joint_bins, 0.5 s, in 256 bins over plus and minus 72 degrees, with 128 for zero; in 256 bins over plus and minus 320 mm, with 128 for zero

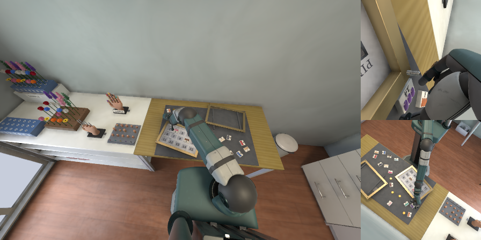R joints -32 85 67 -25 -55, 669 356 35, 62 -19 -76, 30 95 0, 36, tips 15 12 124, 15 82 126, 6 44 74. Torso joints 807. Base. Camera 11 181 967, 56 6 -83, 11 -99 0

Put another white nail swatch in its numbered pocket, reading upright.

128 131 124 128 128 64 128 132 128 128 124 128 128 128 128 128 128 128 128
